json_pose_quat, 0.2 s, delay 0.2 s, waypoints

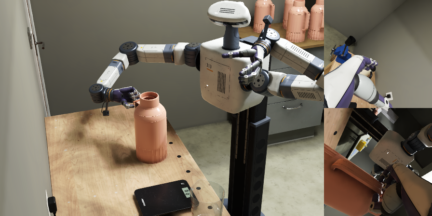R 446 -165 219, 4 100 0, -100 4 0, 18, tips 17 24 107, 17 70 108, 7 43 74, -10 40 66, -21 39 59. L 387 345 546, 96 -28 -7, -26 -94 22, 96, tips 15 12 123, 21 -106 124, 4 -106 125, -13 -107 122, -28 -104 102. Base. Camera 1320 1240 1056, -52 -72 -46, -80 59 -3
{"right": {"position": [0.446, -0.165, 0.219], "rotation": [0.510, -0.488, 0.513, 0.490], "gripper": 0.018, "thumb": [0.017, 0.024, 0.107], "index": [0.017, 0.070, 0.108], "middle": [0.007, 0.043, 0.074], "ring": [-0.010, 0.040, 0.066], "little": [-0.021, 0.039, 0.059]}, "left": {"position": [0.387, 0.345, 0.546], "rotation": [0.172, 0.733, -0.023, 0.658], "gripper": 0.096, "thumb": [0.015, 0.012, 0.123], "index": [0.021, -0.106, 0.124], "middle": [0.004, -0.106, 0.125], "ring": [-0.013, -0.107, 0.122], "little": [-0.028, -0.104, 0.102]}, "base": [0.000, 0.000, 0.000]}

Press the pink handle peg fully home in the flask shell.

{"right": {"position": [0.446, -0.169, 0.215], "rotation": [0.510, -0.489, 0.512, 0.488], "thumb": [0.016, 0.024, 0.106], "middle": [0.007, 0.043, 0.073], "ring": [-0.010, 0.040, 0.065]}}
